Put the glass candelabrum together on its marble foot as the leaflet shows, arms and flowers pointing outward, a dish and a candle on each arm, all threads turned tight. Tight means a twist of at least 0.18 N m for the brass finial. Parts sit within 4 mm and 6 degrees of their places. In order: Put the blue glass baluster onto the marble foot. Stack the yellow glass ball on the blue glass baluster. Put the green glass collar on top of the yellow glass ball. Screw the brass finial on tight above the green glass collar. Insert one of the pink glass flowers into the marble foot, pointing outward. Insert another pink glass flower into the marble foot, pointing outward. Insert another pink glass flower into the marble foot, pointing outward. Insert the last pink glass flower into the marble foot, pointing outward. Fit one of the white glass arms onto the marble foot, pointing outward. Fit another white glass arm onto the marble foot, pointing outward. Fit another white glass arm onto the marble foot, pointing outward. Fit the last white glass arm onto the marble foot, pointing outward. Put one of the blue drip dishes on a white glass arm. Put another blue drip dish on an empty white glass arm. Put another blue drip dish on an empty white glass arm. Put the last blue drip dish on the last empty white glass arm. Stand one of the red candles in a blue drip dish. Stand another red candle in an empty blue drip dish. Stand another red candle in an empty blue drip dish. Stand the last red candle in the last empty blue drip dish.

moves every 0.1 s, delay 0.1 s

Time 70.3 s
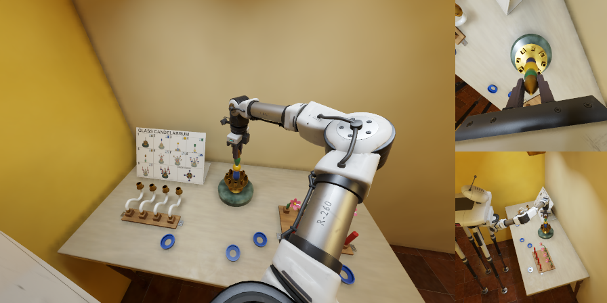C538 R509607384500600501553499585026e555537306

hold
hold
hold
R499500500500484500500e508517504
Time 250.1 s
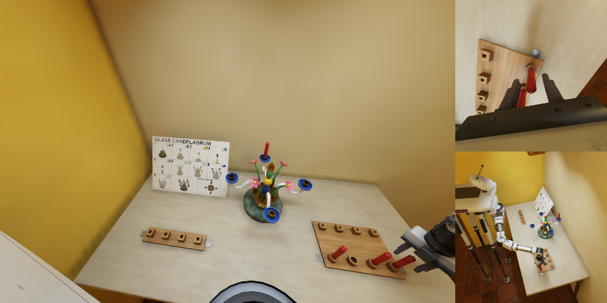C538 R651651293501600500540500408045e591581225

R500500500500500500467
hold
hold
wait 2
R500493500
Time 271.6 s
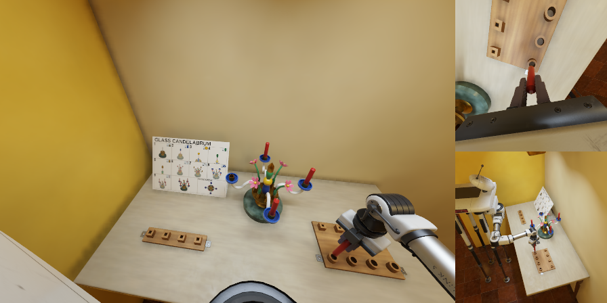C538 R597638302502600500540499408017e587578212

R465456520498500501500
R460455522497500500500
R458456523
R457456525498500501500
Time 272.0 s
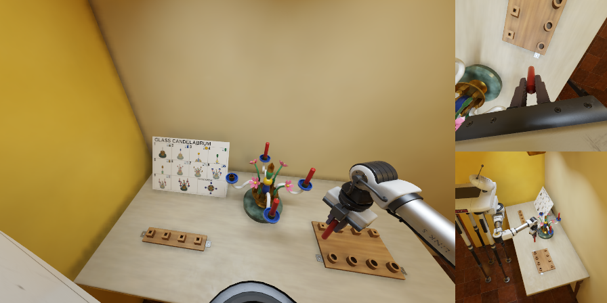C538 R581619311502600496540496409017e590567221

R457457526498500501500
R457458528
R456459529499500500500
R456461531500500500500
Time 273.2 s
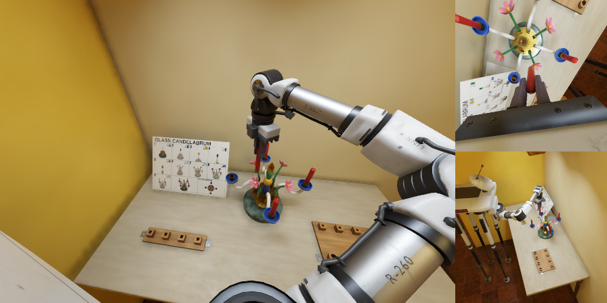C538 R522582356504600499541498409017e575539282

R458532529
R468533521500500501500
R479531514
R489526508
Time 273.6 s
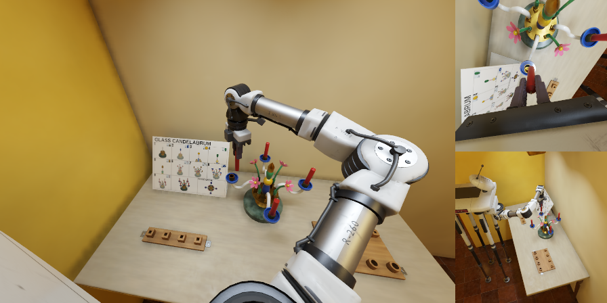C538 R506595367503600499540498409017e566545300

R495520503
R498511501
hold
hold
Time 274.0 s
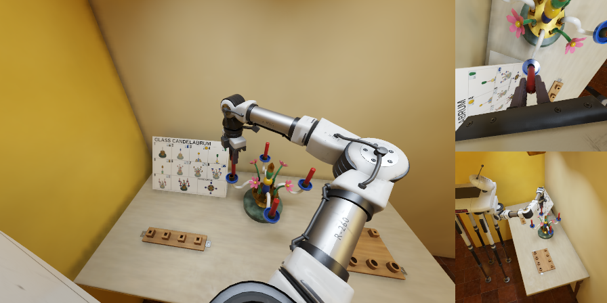C538 R504602369503600499541498409017e565549304

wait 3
R498501499
R496502499
R495502499501500500500
R495502499
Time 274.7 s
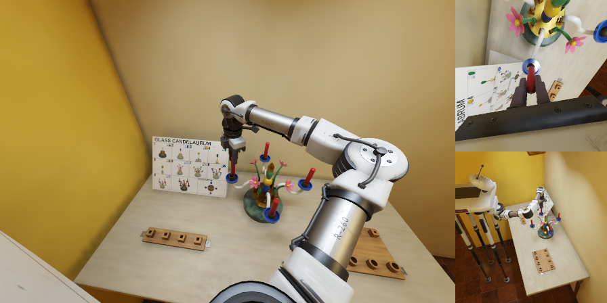C538 R503602368503600499540498409017e564549304

R496502499
R498502499
R500503500
R501504500
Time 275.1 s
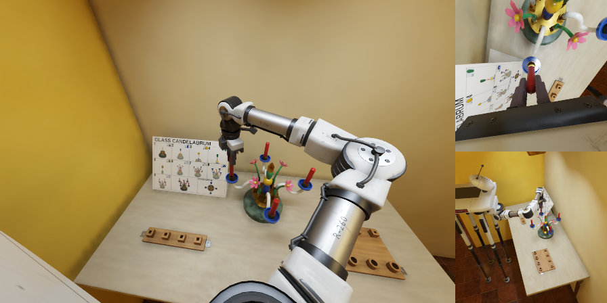C538 R502603368503600500541499409017e564549304

R500506500
R500506500
R500506500500500499500
R500505500
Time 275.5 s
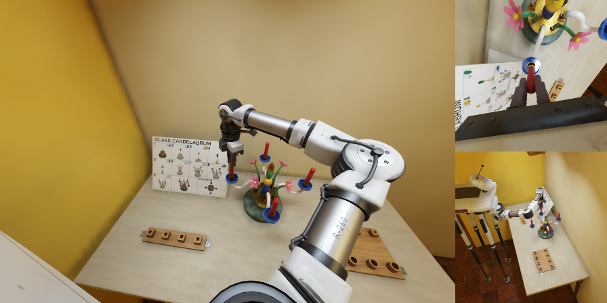C538 R502605368503600500540499409017e564550305

R500505500
R501506500
R501506500
R500506500
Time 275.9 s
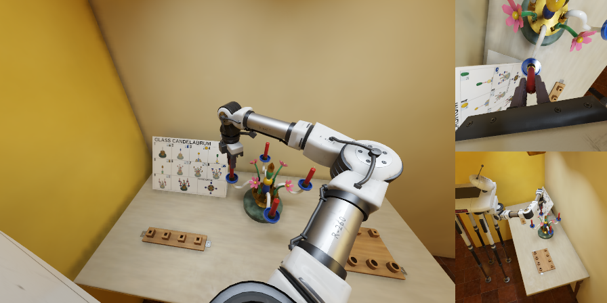C538 R502608368504600500540499409017e565551305

R500506500
R501505500
R501503500
hold
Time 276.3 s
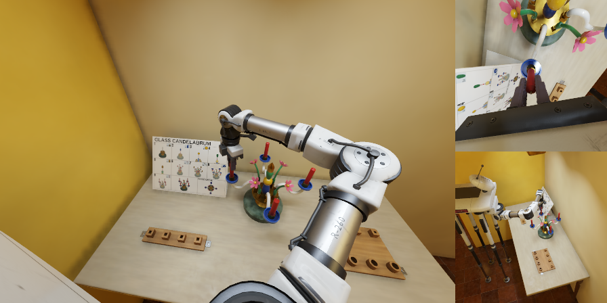C538 R502610368504600500540499409017e565552305

hold
R500501500500500500519
hold
hold
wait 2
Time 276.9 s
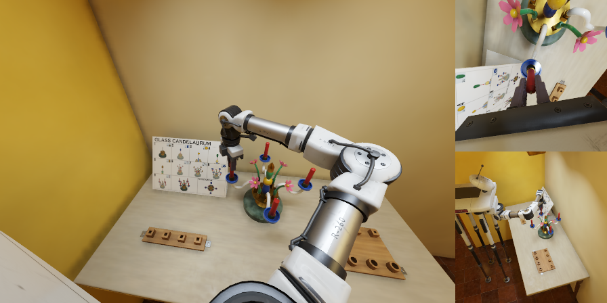C538 R502610368504600500540499409019e565552305

hold
hold
hold
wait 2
R500490500
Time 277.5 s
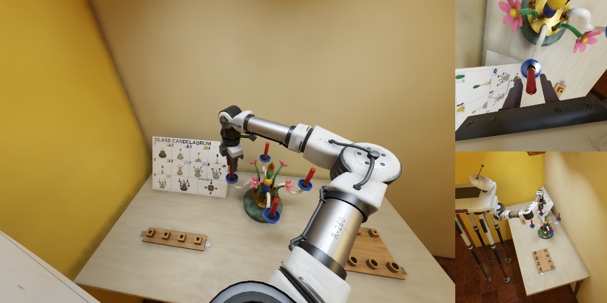C538 R502611368504600500540499409036e565552305

R500479499
R500466497
R500460493
R498463482
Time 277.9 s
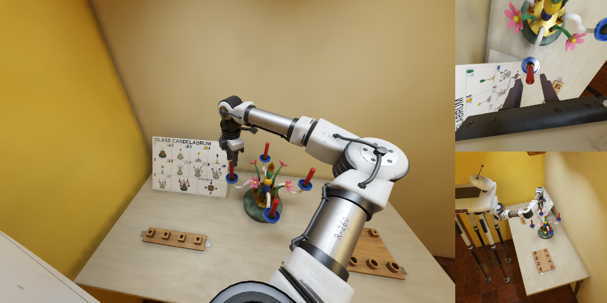C538 R502600367504600501541499409036e564549304

R496472472
R496481474
R498488481
R499494490
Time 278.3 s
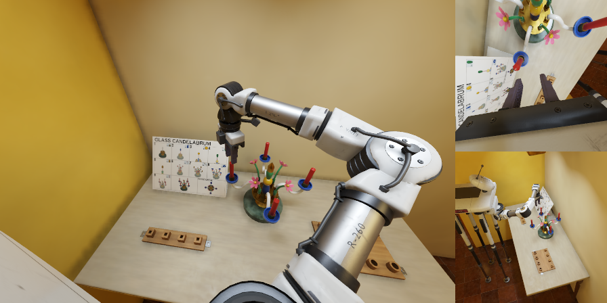C538 R501589357504600501541499409036e566542298

hold
hold
hold
hold
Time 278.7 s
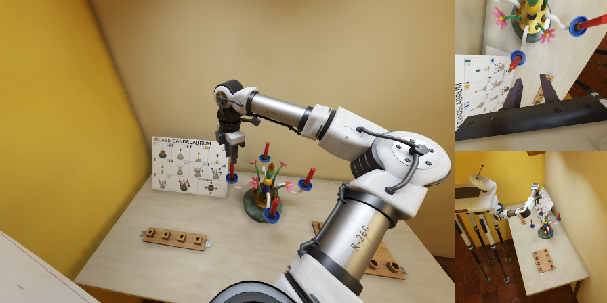C538 R500588356504600500541499409036e567541297

hold
hold
hold
hold
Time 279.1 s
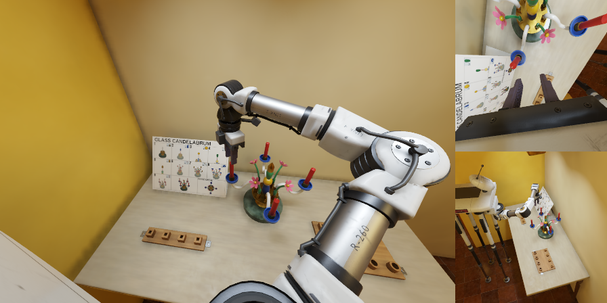C538 R500588356504600500541499409036e567541297

done
